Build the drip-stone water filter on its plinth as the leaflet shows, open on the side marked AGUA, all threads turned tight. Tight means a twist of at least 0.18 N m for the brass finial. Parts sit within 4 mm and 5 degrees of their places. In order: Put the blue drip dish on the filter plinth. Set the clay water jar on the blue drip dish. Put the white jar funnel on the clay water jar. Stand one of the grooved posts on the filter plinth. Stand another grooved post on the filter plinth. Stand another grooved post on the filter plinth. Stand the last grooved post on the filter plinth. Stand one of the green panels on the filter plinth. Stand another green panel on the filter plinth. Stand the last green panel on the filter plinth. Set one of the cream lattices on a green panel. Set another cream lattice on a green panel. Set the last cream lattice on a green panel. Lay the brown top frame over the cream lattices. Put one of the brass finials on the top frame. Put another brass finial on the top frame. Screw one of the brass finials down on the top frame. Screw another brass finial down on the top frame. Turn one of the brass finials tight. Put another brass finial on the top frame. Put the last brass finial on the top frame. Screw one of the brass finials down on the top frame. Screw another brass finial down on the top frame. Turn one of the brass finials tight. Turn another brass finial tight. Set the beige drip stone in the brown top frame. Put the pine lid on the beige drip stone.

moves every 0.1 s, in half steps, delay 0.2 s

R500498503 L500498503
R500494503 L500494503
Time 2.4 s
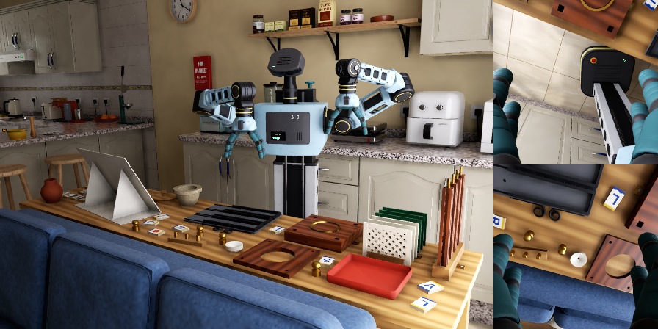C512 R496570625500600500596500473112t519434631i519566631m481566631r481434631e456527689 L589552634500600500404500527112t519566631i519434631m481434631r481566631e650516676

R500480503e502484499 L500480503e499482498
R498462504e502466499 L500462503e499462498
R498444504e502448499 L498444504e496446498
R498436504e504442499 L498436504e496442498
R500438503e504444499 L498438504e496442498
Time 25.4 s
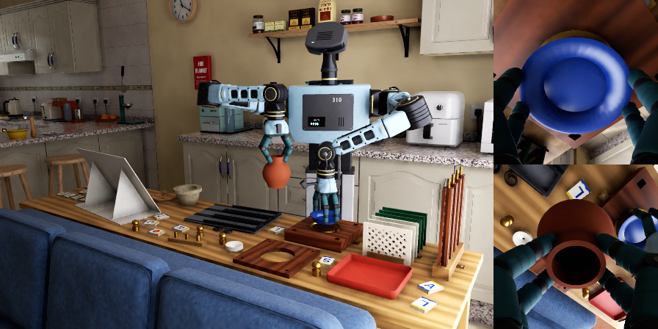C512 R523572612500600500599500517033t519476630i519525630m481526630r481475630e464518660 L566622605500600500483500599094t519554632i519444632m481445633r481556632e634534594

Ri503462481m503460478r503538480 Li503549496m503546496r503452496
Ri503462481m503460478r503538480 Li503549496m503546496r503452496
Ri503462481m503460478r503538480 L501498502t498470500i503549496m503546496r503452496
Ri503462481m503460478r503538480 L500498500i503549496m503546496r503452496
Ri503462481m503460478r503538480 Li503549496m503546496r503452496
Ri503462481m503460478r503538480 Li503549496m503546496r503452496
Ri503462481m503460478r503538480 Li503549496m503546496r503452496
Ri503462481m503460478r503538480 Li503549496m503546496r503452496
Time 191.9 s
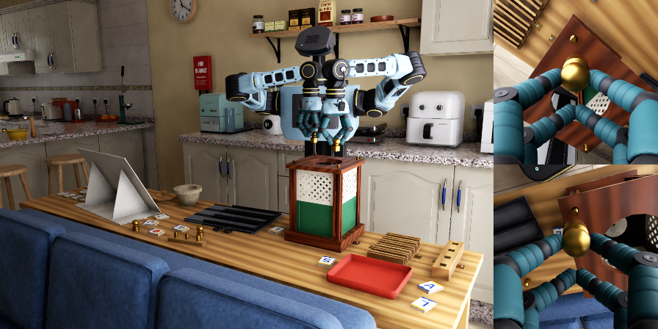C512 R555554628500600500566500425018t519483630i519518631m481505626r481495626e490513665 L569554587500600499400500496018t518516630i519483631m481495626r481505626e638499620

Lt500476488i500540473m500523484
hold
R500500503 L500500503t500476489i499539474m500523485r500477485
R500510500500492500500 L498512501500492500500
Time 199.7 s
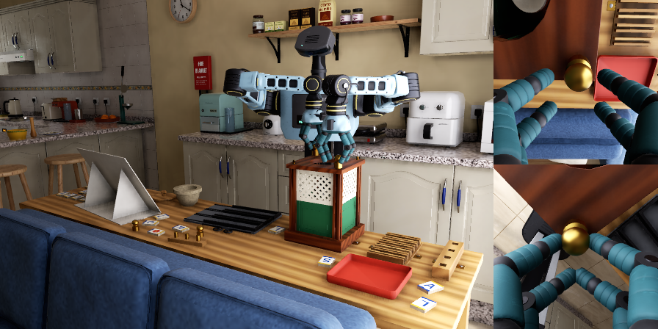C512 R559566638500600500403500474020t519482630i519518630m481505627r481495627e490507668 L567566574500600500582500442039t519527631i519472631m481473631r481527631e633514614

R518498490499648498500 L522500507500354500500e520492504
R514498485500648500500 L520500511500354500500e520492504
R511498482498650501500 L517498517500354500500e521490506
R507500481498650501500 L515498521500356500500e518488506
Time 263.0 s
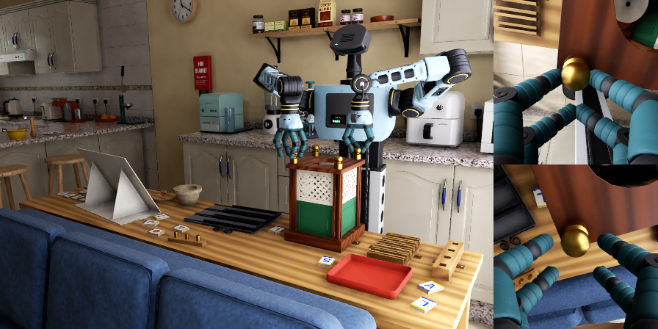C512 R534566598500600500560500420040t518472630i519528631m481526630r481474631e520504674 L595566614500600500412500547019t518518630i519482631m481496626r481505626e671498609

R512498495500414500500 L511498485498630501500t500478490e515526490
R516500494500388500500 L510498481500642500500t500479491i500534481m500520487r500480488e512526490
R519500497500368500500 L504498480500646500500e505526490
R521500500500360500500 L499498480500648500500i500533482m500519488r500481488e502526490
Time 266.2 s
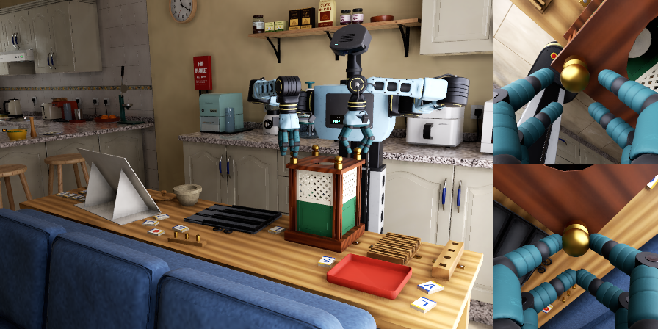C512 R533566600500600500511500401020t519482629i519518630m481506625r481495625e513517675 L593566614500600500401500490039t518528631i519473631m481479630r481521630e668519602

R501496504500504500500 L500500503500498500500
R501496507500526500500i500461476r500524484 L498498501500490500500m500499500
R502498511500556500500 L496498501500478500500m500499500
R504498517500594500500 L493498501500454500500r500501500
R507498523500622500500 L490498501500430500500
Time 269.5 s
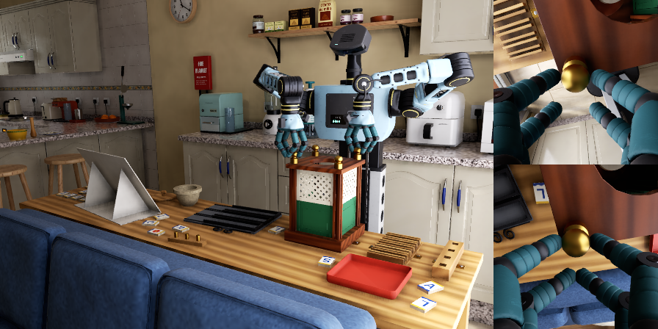C512 R534566598500600500565500424025t518480630i519520631m481507626r481492627e520504674 L596566613500600500430500572026t518521631i519479631m481479631r481521631e672500609

Rt500497501i500504500m500515503r500486503 Lt500486494i500525490m500521491r500480491
Rm500509502r500491502 Lt500478489i500537480m500532482r500469482
Rm500505501 Lm500525485r500475485
Rm500503501 Lt501481492i500531484m500517491r500484490
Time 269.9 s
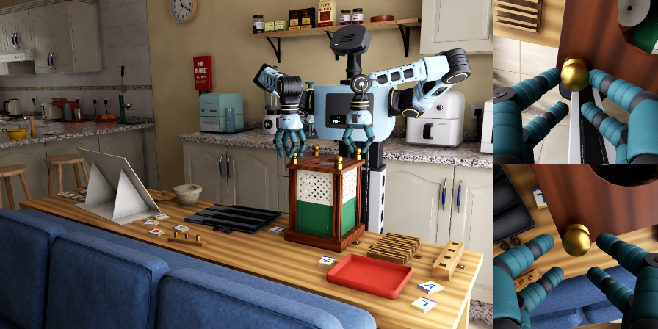C512 R534566598500600500560500420039t518473631i519527631m481522630r481478630e520504674 L595566614500600500409500541021t518518631i519481631m481489629r481510629e670498610

R501498504500496500500 L501496502500514500500t501483493i500529486m500514493r500486492
R501498502500486500500r500499500 L506498500500540500500t501484493i500528486m500513493r500487492
R504498499500466500500 L509498495500576500500i500527487r500488493
R507498496500442500500m500501500 L512498490498610501500t500485493m500512493e516522491
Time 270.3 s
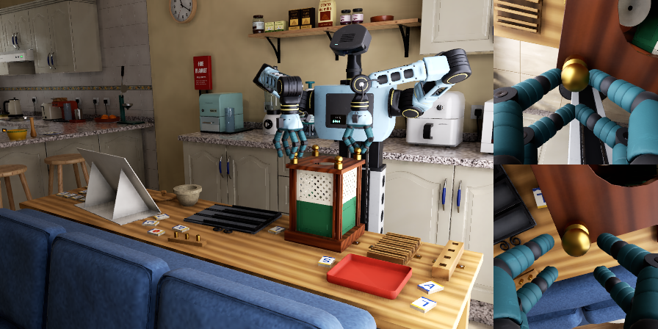C512 R534566598500600500560500420039t518473631i519527631m481526631r481474631e520504674 L595566614500600500410500543019t519517630i519482631m481494627r481505627e670498609

R512498495500414500500 L513498484500632503500t499485494i500526488e518526490
R516498494500388500500 L511498482500642500500e515526490
R520500496500370500500 L506498479500646500500t500484493i500528486m500513492r500487492e508528488
R523500499498360501500 L501498480500648500500e502524490
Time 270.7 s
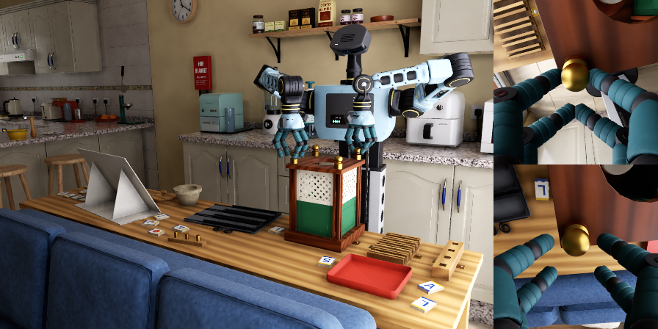C512 R535566597500600500576500435039t518473631i519527631m481527631r481473631e521505673 L597566613500600500436500577020t519518630i519482631m481494627r481505627e673502608

R522500504500356500500 L496498480500650500500e496524490
R522498510500354500500 L491498481500650500500t500483493i500529486m500514492r500486492e491524489
R520498514500354500500 L486498483500650500500i500529485m500515491r500485491e485522489
R519498518499356498500 L482498489500648500500t500482492e482520489
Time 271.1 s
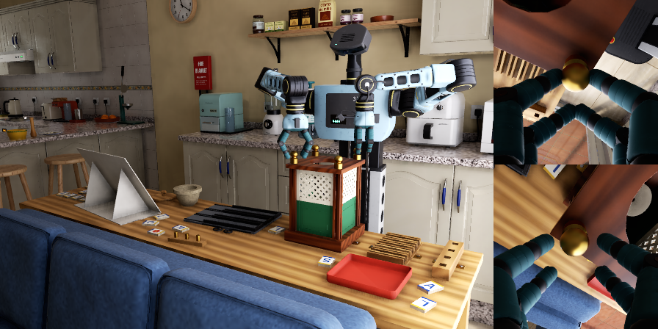C512 R539566596500600500599500514039t518473631i519527631m481528631r481473631e521508671 L598566609500600500526500597020t519518630i519482631m481494626r481505627e674506606

R515500521499356498500 L481498493500648500500e478518490
R510498523500356500500 L476498497500648500500e477516491
R507498526500354500500 L476498502500648500500e477516491
R502498527500354500500 L475498508500648500500e475514493
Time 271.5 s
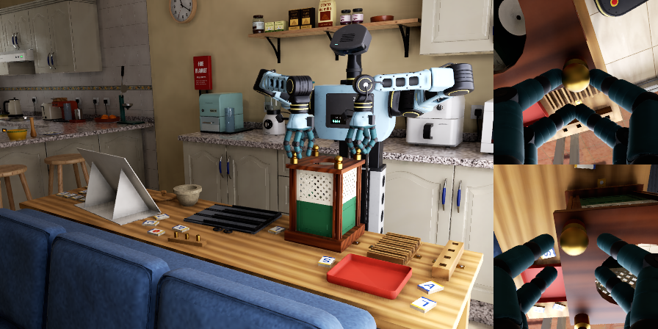C512 R542566598500600500564500577039t518473631i519527631m481528631r481473631e519509672 L596566606500600500585500553019t519518630i519482631m481494626r481505627e672509605

R497498527500354500500 L478498511501650502500e475514493
R491500526500356500500 L479498515500650500500i501530484m500516491e476514494
R486500523500356500500 L483498520500648500500e479514494
R483500520500356500500 L486498523500648500500e482514494
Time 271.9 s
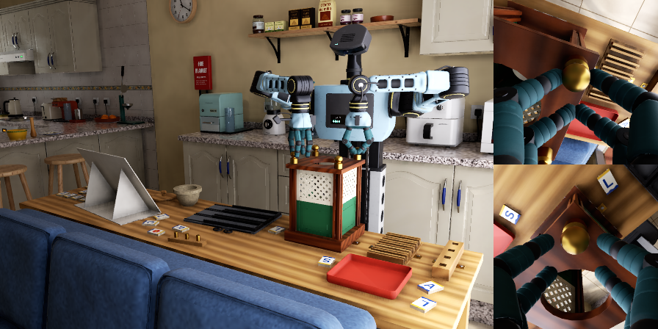C512 R542566602500600500474500597039t518473631i519527631m481528631r481473631e516510675 L591566606500600500592500460019t519518630i519482631m481494626r481505627e668512603

R482498516502354499500 L491498526500648500500e485516495
R481498511500354500500 L497498527500648500500e489514496
R480498507500354500500 L501498526500648500500e495514497
R477498501500354500500 L507498526500648500500t499481492i501530484r500484490e500512497
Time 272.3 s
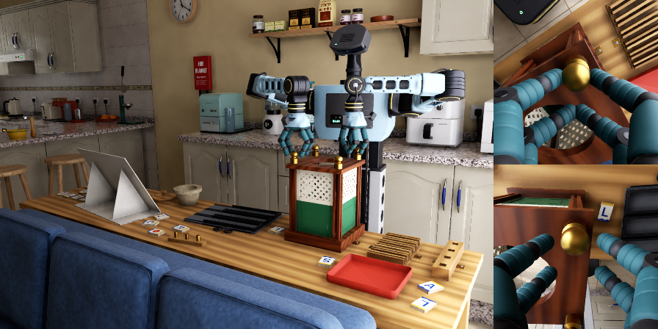C512 R540566605500600500411500546039t518473631i519527631m481528631r481473631e512512677 L589566609500600500529500404019t519518630i519482631m481494626r481505627e665514603

R479500497500354500500 L512498524500648500500i501530484e505516496
R481500493500356500500 L515498521500648500500i501530484e510514496
R482500489500356500500t500502500i500497500m500496500r500504500 L519498516500644500500t500490497i501516494m500508496r500492496e511514498
R485500486500356500500t500510497i500485496m500484496r500516496 L519498513500636500500t501500500i500501500m500501500r500501500e514514498
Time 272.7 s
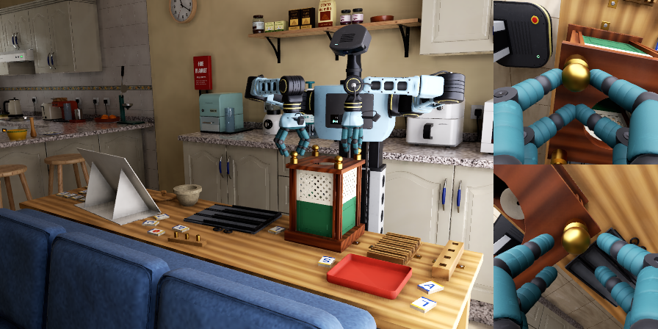C512 R536566605500600500407500463039t518473631i519527631m481528631r481473631e510515678 L589566613500600500447500415019t518518630i519482631m481494626r481505626e665516602

R490500482500358500500t500510500i500490500m500490500r500510500 L515498508500606500500t501502500i500498500m500498500r500502500e511512498
R494498481500366500500t500503500i500497500m500497500r500503500 L510498505500564500500t500504500i500496500m500496500r500504500
R498498486498394501500t500508498i500484495m500487495r500513495 Lt500509500i500492500m500487502r500513502
R500500494498436501500t500518491i500469484m500473485r500527485 Li500492499m500484503r500516503
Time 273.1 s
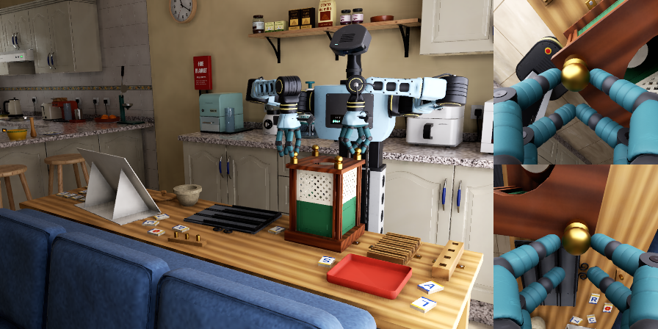C512 R533566603500600500464500407024t518480630i519520630m481517629r481483629e511517676 L592566615500600500403500478023t519519631i519480631m481493627r481507627e667518602

R502498499t500523488i500464478m500468480r500532480 L503498503500502500500t500504500i500495500m500486503r500514503
Ri500465479m500479486r500521486 Lm500490502r500510502
R501496504500498500500t500525488i500462477m500477485r500523485
Rm500477486r500523486 Li500501500m500496501
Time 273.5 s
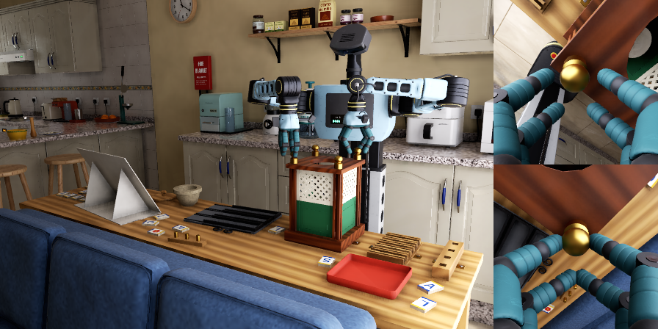C512 R533566601500600500510500401020t518482629i519518630m481505625r481495625e513518675 L593566615500600500401500490039t519527631i519472631m481479629r481521630e667519602

L500500503
R501496504500504500500 L500500503500498500500
R501496507500526500500 L500498503500490500500r500501500
R500498513500556500500 L497496503500478500500
R503498519500594500500 L493496501500456500500
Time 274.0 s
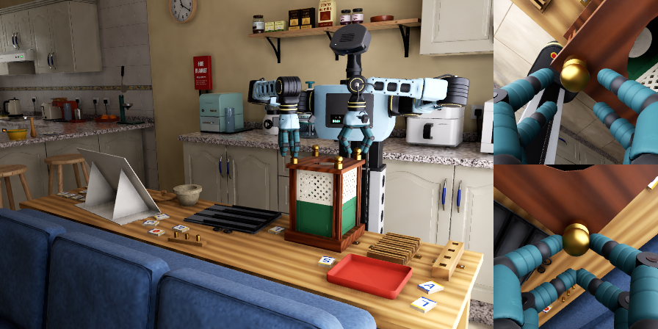C512 R533566601500600500511500401020t518482629i519518630m481505626r481495626e513518675 L593566615500600500401500490039t519527631i519472631m481473631r481526631e667519602

R507498523500622500500 L489498499500430500500
R511498522500640500500e492488512 L486500496500400500500e486488502
R515498521499646498500e495486510 L485500492500378500500e486484502
R519498518500648500500e498486507 L485500486499364498500e487484503
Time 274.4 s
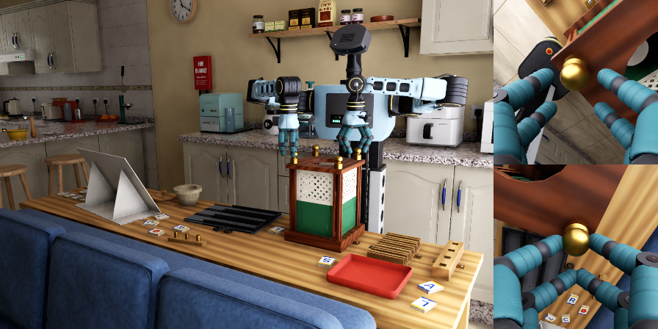C512 R533566603500600500467500406020t518483629i519518630m481505626r481495626e511517676 L592566614500600500405500468039t519527631i519473631m481473631r481527631e666518602

R522498516500648500500e503488503 L488498484499358498500e489486502
R523498509500648500500e506488498 L491498481499354498500e493488504
R525498505500648500500e510488494 L496498480498354501500e498488504
R524498500499650498500e513488491 L501498480498354501500e503488503
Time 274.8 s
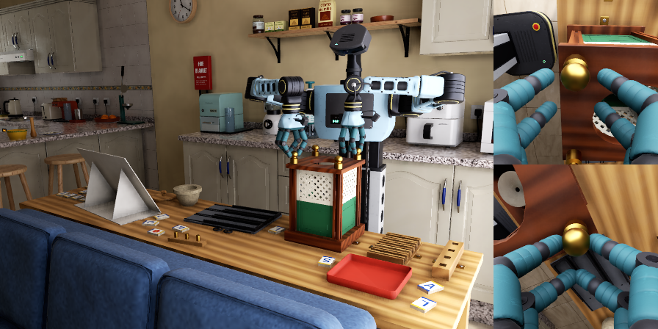C512 R536566605500600500407500463020t518482629i519518630m481505626r481495626e510515678 L589566612501600500451501413039t519527631i519473631m481473631r481527631e664516602

R523498496499650498500e516488488 L506498479500354500500e508488503
R521498490500650500500e521488485 L511498482500354500500e512488505
R517498486500648500500 L514498483500354500500e514488504
R513498484500648500500 L518500487500356500500e517490504
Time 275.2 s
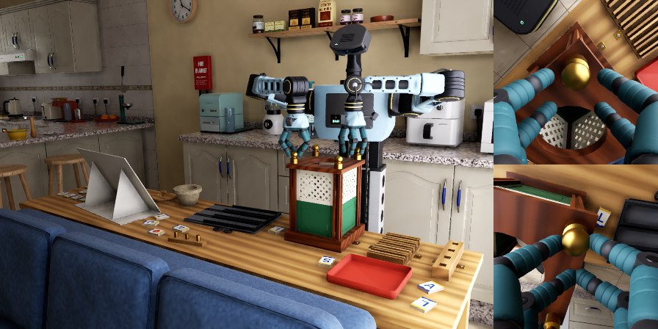C512 R540566605500600500411500546020t518482629i519518630m481505626r481495626e512512677 L589566608500600500533500406039t519527631i519473631m481473631r481527631e665514603

R508498482498648501500 L520498493500356500500e518490506
R504498480498648501500 L523500496500356500500e521490506
R499498480498648501500 L524498500500354500500e519488507
R494498481500650500500 L524498506500354500500e519486507
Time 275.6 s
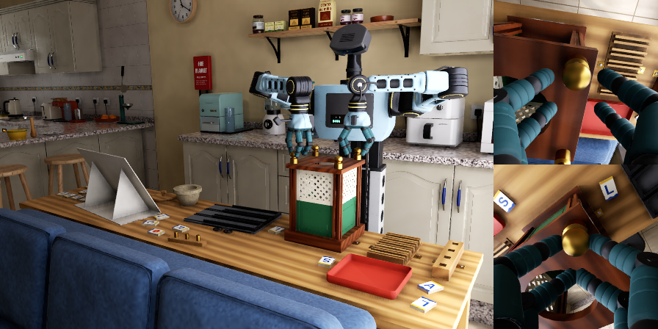C512 R542566602500600501477499597020t518482629i519518630m481505626r481495626e516510674 L591566606500600500593500462039t519527631i519473631m481473631r481527631e668512603

R488498484500650500500 L522498510500354500500e518484508
R485498486498650501500 L520498517500356500500e515484508
R482498492498648501500 L517498520500356500500e512484508
R480498496498648501500 L514498522500354500500e508482509
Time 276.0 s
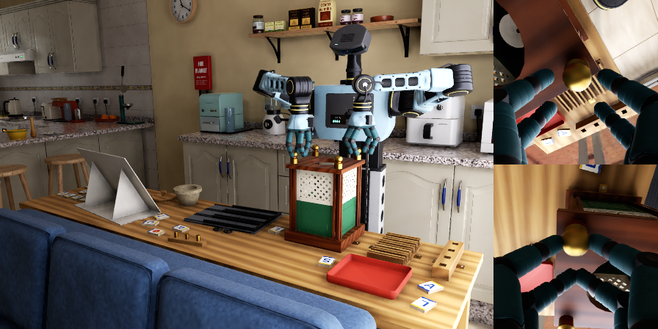C512 R541566598500600501559499581020t518482629i519518630m481505626r481495626e520509672 L595566606500600500590500544039t519527631i519473631m481473631r481527631e672509605

R479498500500648500500 L510498523502354499500e504482507
R478498506500648500500 L505498524500354500500e499478508
R479498510498648501500t501519493i500470485m500482489r500518489 L501498526500356500500t500496500i500504500m500504500r500496500e494478508
R481498514498640501500t500507498i500489496m500493497r500506497 L495498525500354500500t500494499i500510498m500510498r500491498e489474509
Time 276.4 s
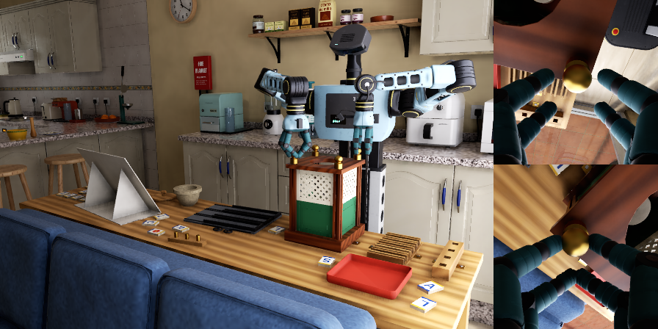C512 R538566596500600501600500508020t518482629i519518630m481505626r481495626e521508671 L598566609500600500527500596039t519527631i519473631m481473631r481527631e674506607

R485498516500624500500t500499500i500501500m500501500r500499500 L493498525500356500500t500497500i500504500m500504500r500497500e484474509
R491498513500586500500t500497500i500503500m500503500r500497500 L489500520500362500500t500492500i500507500m500507500r500493500e479474510
Rt500496500i500504500m500505500r500496500 L486500517500378500500t500492498i500512496m500512496r500488497e479476510
Rt500491501i500508501m500514503r500485503 L491500511500416500500t500483493i500527488m500527488r500474489
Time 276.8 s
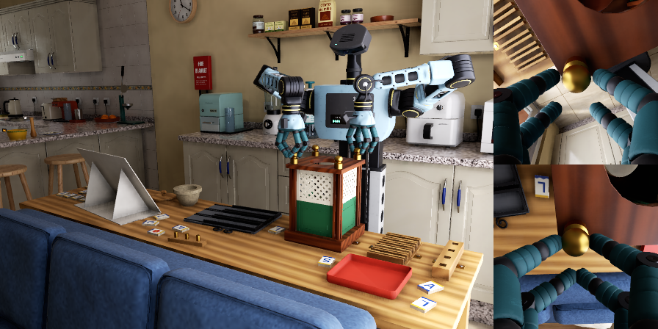C512 R535566597500600500574500433022t518481630i519519630m481506627r481494626e520505673 L597566612500600500446500584028t519523630i519479630m481479630r481522630e673502608

Rt500493501i500508501m500516504r500484504 L494498505500454500500t500476488i500538477m500535478r500465479
Rt501497501i500504501m500514504r500486504 Lm500525484r500474484
R500498503m500509502r500491502 L500496503t500475488i500539477m500523486r500477485
Lr500477485
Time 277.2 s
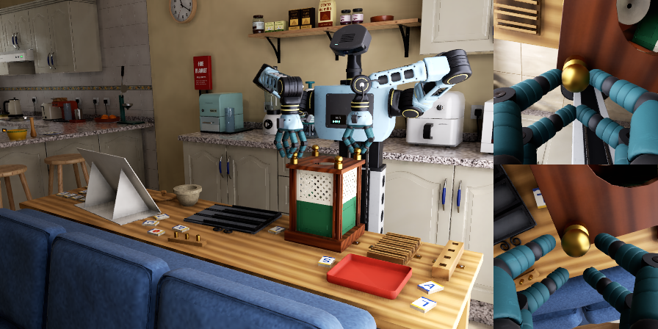C512 R534566598500600500560500420037t518473630i519526631m481518629r481482629e520504674 L595566614500600500410500543020t519518629i519482630m481495625r481506625e671499609

Rr500497500
Rm500502500
hold
R500500503r500499500 L500494503
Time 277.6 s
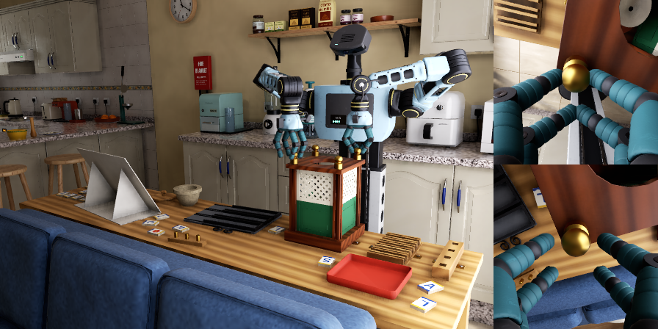C512 R534566598500600500560500420038t519473631i519528631m481527631r481473631e520504674 L595566614500600500409500541019t519518629i519482630m481496626r481506626e670498610

Rt500499500
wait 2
R501498504500492500500 L504496502498528501500
R501498502500478500500 L507496499498558501500
R506498498500454500500 L510496494500596500500
R510498496500430500500 L514496488501622502500e515524490
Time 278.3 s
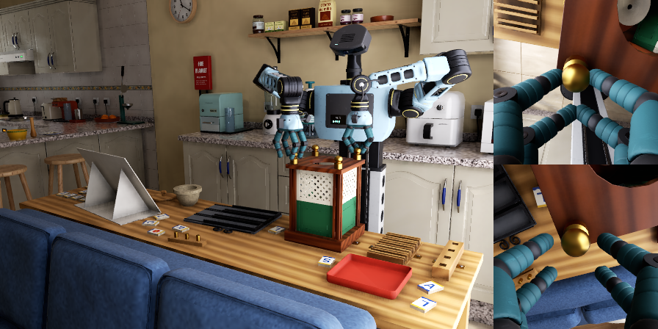C512 R534566598500600500562500421039t519472631i519527631m481527631r481473631e520505674 L595566614500600500412500548019t519518629i519482630m481496626r481506626e670499609

R516498494500400500500 L513496484501640502500e515526490
R519500494500376500500 L510498481500646503500e511526491
R521498497500360500500 L504496480498648501500e506528489
R524500503500352500500 L499496480498648501500e499526490
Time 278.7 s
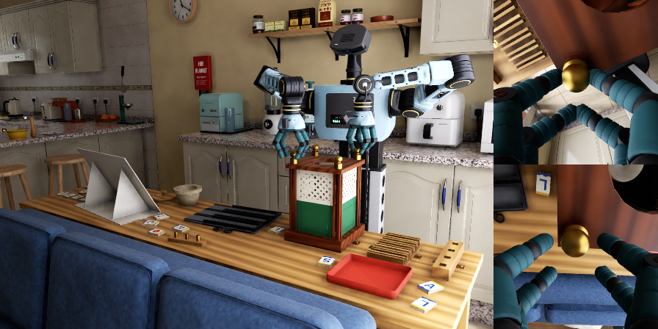C512 R536566597500600500589500454039t519472631i519527631m481528631r481473631e521506673 L597566612500600500463500593019t519518629i519482630m481496626r481506626e673502608

R523498509499350498500 L494496481500648500500e494522490
R522498513499350498500 L488496484500648500500e488520489
R520498517500352500500 L485496486500650500500e484518490
R515500521500352500500 L481496490500650500500e481518490
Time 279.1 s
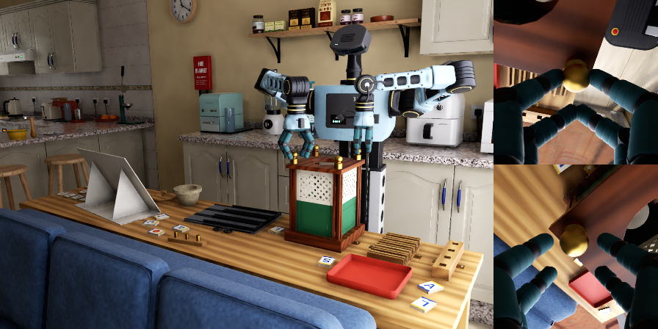C512 R539566597500600500593500537039t519472631i519527631m481528631r481473631e521508671 L597566608500600500546500589019t519518629i519483630m481496626r481506626e674507606

R512500524500352500500 L479496494500650500500e477518491
R507498526500352500500 L477498498500648500500e474516491
R502498527500350500500 L477496504500648500500e474516491
R499498527500350500500 L478496508500648500500e475514493
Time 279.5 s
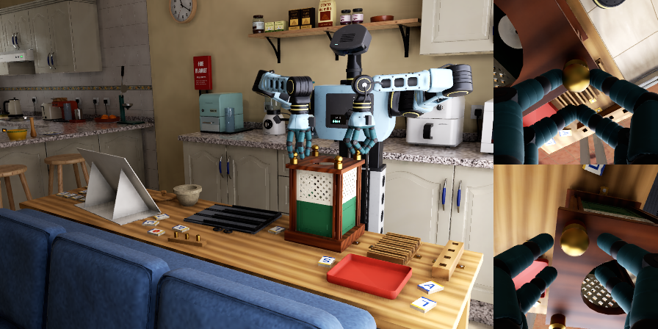C512 R542566599500600500533500594039t519472631i519527631m481528631r481473631e519509673 L594566605500600500597500523019t519518629i519482630m481496626r481506626e671510605

R494500526500350500500 L479496513500648500500e476512494
R490498525500352500500 L480496517500648500500e476514494
R484498522500352500500 L484496522500648500500e479516494
R482498516502352499500 L488496523500650500500e480512496
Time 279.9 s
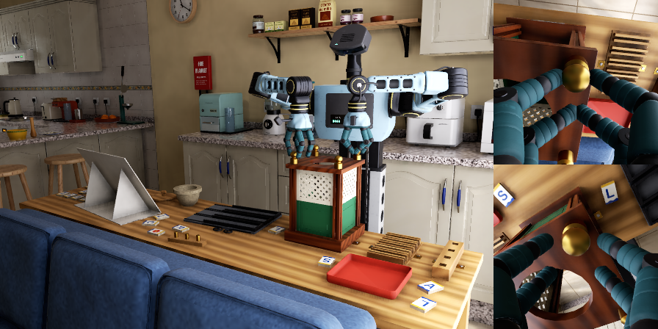C512 R542566603500600500449500586039t519472631i519527631m481528631r481473631e515511675 L590566606500600500581500441019t519518629i519483630m481496626r481506626e667512603

R478500511502352499500 L494496526500650500500e486512496
R477500507500350500500 L499496527500648500500e492512497
R477500504500350500500 L504496526500648500500e495514497
R477498498500350500500t500504500i500496500m500496500r500504500 L508496525499648498500t499476489i500538476m500522485r500477485e502516496
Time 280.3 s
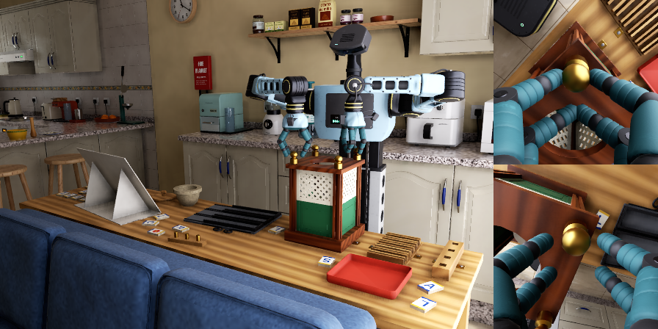C512 R539566605500600500404500528039t519472631i519527631m481528631r481473631e511513677 L589566609500600500518500402019t519518629i519483630m481496626r481506626e665514602

R481498493500352500500t500506499i500489498m500490498r500510498 L514496522499648498500e503514497
R482498489500352500500t500504500i500495500m500496500r500504500 L517496520500648500500t499481492i500530484m500517489r500482489e509514498
R487500485500360500500t500510500i500495500m500491500r500509500 L519496516500640500500t500493498i500511496m500506497r500494497e511512498
R491500487500376500500i500496501m500497501r500502501 L518496511500624500500t501501500i500499500m500499500r500501500e511514498
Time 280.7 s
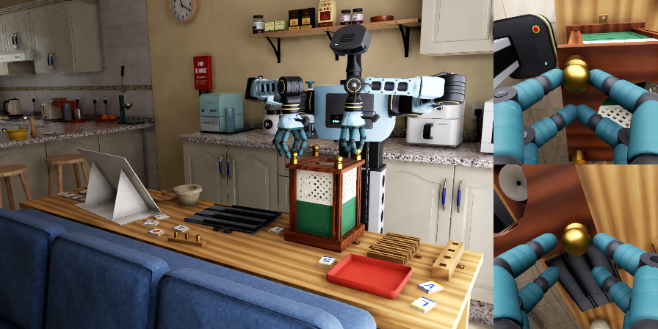C512 R535566605500600500423500436029t519476630i519522631m481522630r481478630e510515678 L590566613500600500430500429019t519518630i519483630m481496626r481506626e665517602

R495498491500414500500t500504500m500496500r500503500 L514498507500586500500t501503500i500497500m500497500r500503500e507508499
Rt500497500i500500499m500496501r500504501 Lt500505500i500496500m500495500r500504500
Rt500510496i500483493m500486495r500515495 L503498503t500509500i500492500m500485503r500513503
Rt500521491i500469485m500473486r500527486 Lt499507501m500483504r500515504
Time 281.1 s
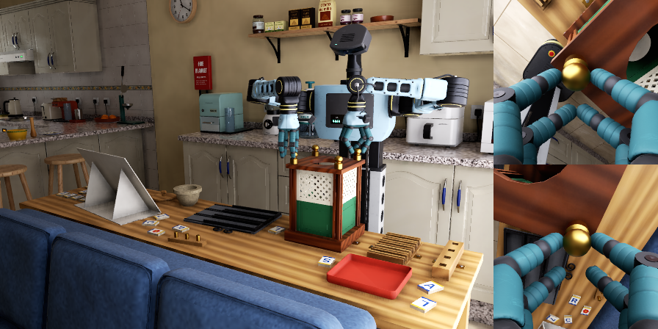C512 R533566602500600500474500403023t519482631i519521632m481518631r481482631e511517676 L592566615500600500401500483024t519520630i519480631m481494626r481508626e667519602

Rt500526488i500463479m500469480r500531480 Lt499503501i500496500m500485504r500514504
Rt499523489i500465481m500480487r500520487 Lm500491502
Rt499522490i500467482m500482489r500518489 Lm500495501r500505501
Rt500521491i500468484m500483490r500516490 Lm500497501
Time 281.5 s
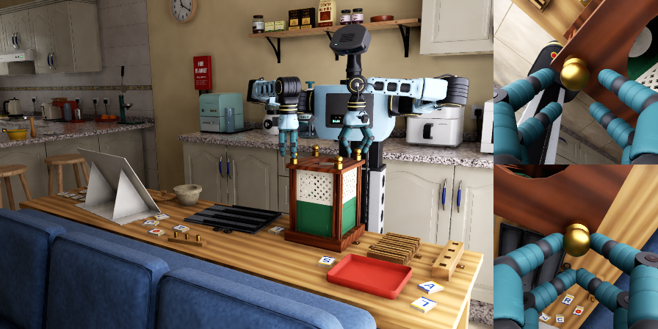C512 R533566602500600500481500402020t519483630i519519631m481505626r481495626e512517675 L593566615500600500401500490039t518528631i519473631m481477630r481523630e667519602

Rt500520491i500469485m500484491r500516491 L500502503r500502500
R501494502t500519492m500485492r500515492
Ri500470486r500514492
Ri500471486m500486492 L503500503
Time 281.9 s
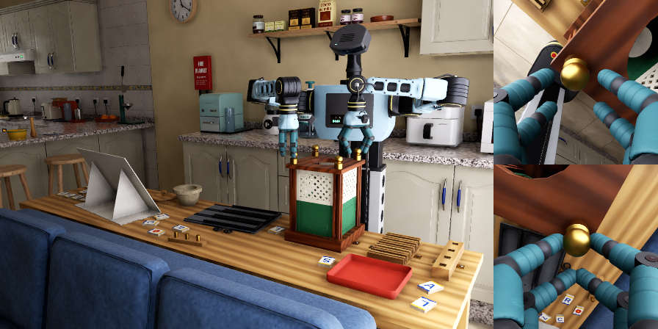C512 R533566602500600500481500402020t519483630i519519631m481505626r481495626e512517675 L593566615500600500401500490039t518528631i519473631m481473631r481527631e667519602

Rt500518493i500471487r500514493
Ri500472487m500487493r500513493
hold
R502496506499514498500t500525488i500463479m500478486r500522486 L500498503498496501500
R504498510499540498500t500527486i500460475m500475483r500525483 L498496501498486501500
R506498513500570500500m500475482r500525482 L496496501500466500500
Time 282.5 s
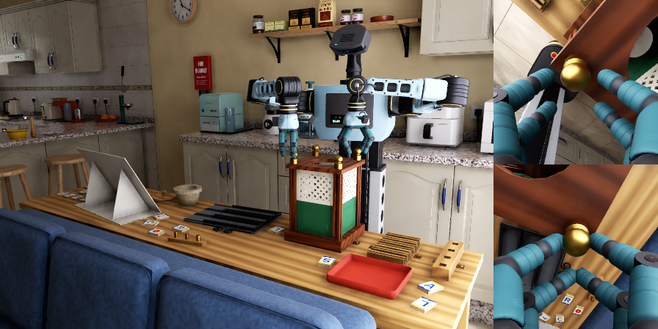C512 R533566602500600500481500402020t519483631i519519631m481505627r481495627e512517675 L593567615500600500401500490039t518528631i519473631m481473631r481527631e668519602

R509498516500594500500t500527486i500459474 L492498499500442500500
R512496516500608500500 L487498498500416500500
R514496517500614500500 L486500493500390500500e486488502
R516496515500616500500 L485498489500370500500e484482503
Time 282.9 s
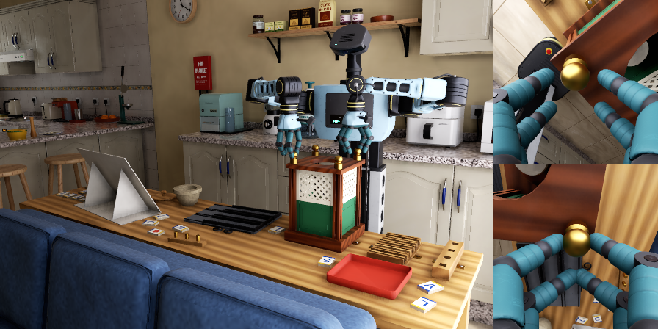C512 R534566603500600500444500417019t518483630i519519631m481505626r481495626e511517676 L592566614500600500405500468039t518528631i519473631m481473631r481527631e667519602

R517496514500616500500 L487498485500360500500e487484503
R519496510500616500500e506486500 L488498484499358498500e489486502
R519496507500616500500e509484498 L494498481500356500500e494488502
R518496503500614500500 L500498482500356500500e500488503
